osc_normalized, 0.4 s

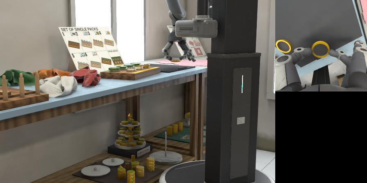R 504 -70 61, 1 2 -100, -17 -99 -2, 49, tips 0 -39 160, 30 110 169, 0 34 161, -30 107 170. Base. Camera -1518 1248 277, 87 -45 -17, -46 -89 -1

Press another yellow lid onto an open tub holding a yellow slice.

[-0.224, 0.465, 0.183, -0.067, 0.007, -0.017, 0.56, 0.000, 0.000, 0.000, 0.000, 0.000, 0.000, 0.000, 0.000, 0.000, 0.000, -0.029, 0.014, 0.000, 0.000, 0.000]
